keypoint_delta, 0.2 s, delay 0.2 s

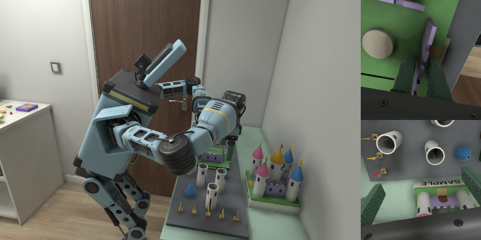R 208 459 776, -1 100 1, 0 -1 100, 110. L 146 639 1085, -1 100 0, -99 -1 16, 19. Base. Camera 1570, 2 40 92, 100 -5 0

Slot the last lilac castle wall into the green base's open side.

R500500500 L500487500496500500505500499 B500500500
